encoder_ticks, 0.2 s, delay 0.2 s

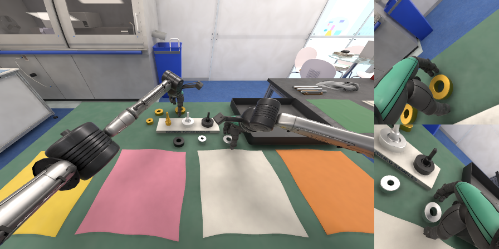R joints 86 59 -78 121 -132 75 -115, 533 -172 21, 0 0 -100, 100 -1 0, 67, tips 15 6 124, 23 87 126, 6 88 126, -10 40 66, -22 39 60. L joints 84 3 -54 47 31 -69 36, 746 38 21, 0 0 -100, -100 0 0, 74, tips 15 -3 125, 24 -92 125, 6 -91 125, -10 -40 66, -22 -39 60. Torso joints 167. Base. Head 0 28. Camera 190 0 396, 75 0 -66, 0 -100 0
3027,2722,1157,3424,547,2900,740,67,15,6,124,23,87,126,6,88,126,-10,40,66,-22,39,60,3005,2087,1435,2580,2401,1261,2455,74,15,-3,125,24,-92,125,6,-91,125,-10,-40,66,-22,-39,60,167,0,0,2048,2047,2368

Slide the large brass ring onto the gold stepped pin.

3027,2722,1157,3424,547,2900,740,67,15,5,124,23,88,126,6,88,126,-10,40,66,-22,39,59,3008,2078,1433,2563,2401,1267,2446,54,15,-14,125,24,-79,125,6,-79,125,-10,-40,66,-22,-39,60,167,0,0,2048,2048,2368
